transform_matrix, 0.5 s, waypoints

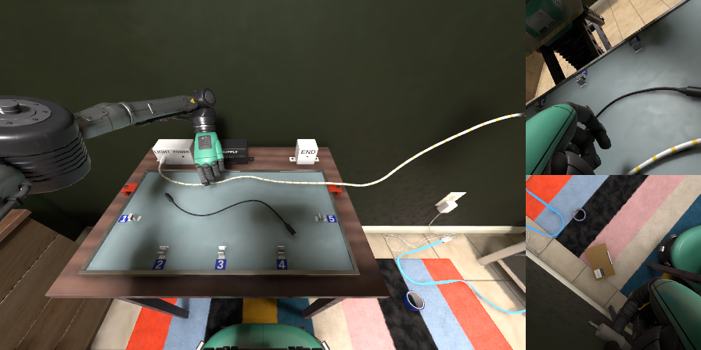R 537 -580 240, 74 3 -67, -67 -3 -74, 0, tips 18 35 106, 19 57 107, 6 45 63, -10 43 56, -22 41 51. L 540 168 34, -1 1 -100, 98 19 -1, 21, tips 17 -22 106, 17 -72 107, 7 -44 74, -10 -40 66, -22 -39 59. Base. Head 0 35. Camera 170 0 431, 69 0 -72, 0 -100 0
right matrix: 0.043 -0.668 0.743 0.537 -0.999 -0.031 0.030 -0.580 0.003 -0.744 -0.668 0.240; gripper: 0.000; thumb: 0.018 0.035 0.106; index: 0.019 0.057 0.107; middle: 0.006 0.045 0.063; ring: -0.010 0.043 0.056; little: -0.022 0.041 0.051
left matrix: -0.186 0.982 -0.009 0.540 0.982 0.187 0.011 0.168 0.012 -0.007 -1.000 0.034; gripper: 0.021; thumb: 0.017 -0.022 0.106; index: 0.017 -0.072 0.107; middle: 0.007 -0.044 0.074; ring: -0.010 -0.040 0.066; little: -0.022 -0.039 0.059
base: 0.000 0.000 0.000
head: 0.002 0.614

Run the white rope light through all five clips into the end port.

right matrix: 0.043 -0.668 0.743 0.537 -0.999 -0.030 0.031 -0.580 0.002 -0.744 -0.668 0.241; thumb: 0.021 0.051 0.098; index: 0.023 0.040 0.094; middle: 0.006 0.044 0.063; little: -0.021 0.041 0.052
left matrix: -0.182 0.983 -0.006 0.540 0.983 0.182 0.009 0.169 0.010 -0.004 -1.000 0.008; gripper: 0.014; thumb: 0.017 -0.027 0.106; index: 0.017 -0.066 0.107; ring: -0.010 -0.040 0.065
